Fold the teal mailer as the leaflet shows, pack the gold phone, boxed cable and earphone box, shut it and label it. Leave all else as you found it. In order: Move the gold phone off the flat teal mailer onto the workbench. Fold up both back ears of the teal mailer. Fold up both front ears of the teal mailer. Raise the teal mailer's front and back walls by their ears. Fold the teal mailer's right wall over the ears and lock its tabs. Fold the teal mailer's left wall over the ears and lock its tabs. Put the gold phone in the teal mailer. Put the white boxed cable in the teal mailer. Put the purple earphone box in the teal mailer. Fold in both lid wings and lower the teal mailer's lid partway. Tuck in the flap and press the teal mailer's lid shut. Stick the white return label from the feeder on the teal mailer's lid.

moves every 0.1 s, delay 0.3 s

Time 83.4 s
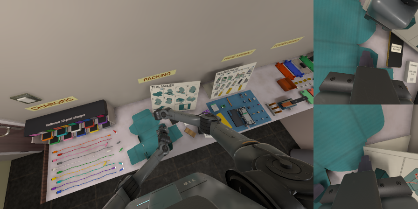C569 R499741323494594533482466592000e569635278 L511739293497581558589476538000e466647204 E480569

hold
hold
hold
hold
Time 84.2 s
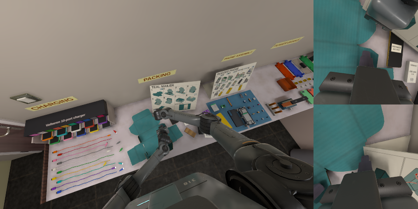C569 R499741323494594533482466592000e569635278 L511739293497581558589476538000e466647204 E480569

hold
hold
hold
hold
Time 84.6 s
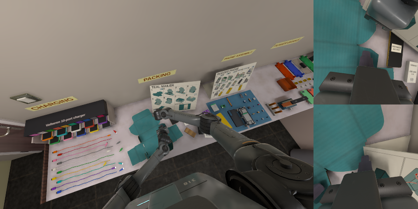C569 R499741323494594533482466592000e569635278 L511739293497581558589476538000e466647204 E480569

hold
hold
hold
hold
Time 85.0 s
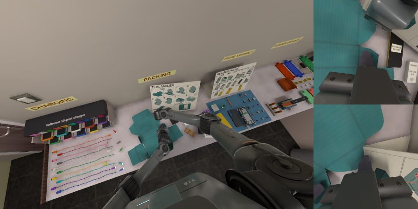C569 R499741323494594533482466592000e569635278 L511739293497581558589476538000e466647204 E480569

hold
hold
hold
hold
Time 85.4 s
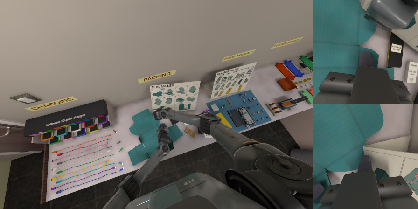C569 R499741323494594533482466592000e569635278 L511739293497581558589476538000e466647204 E480569

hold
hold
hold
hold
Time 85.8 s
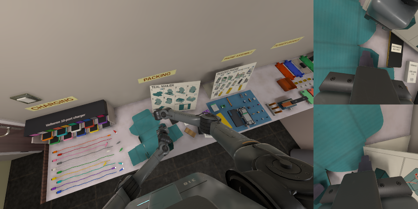C569 R499741323494594533482466592000e569635278 L511739293497581558589476538000e466647204 E480569

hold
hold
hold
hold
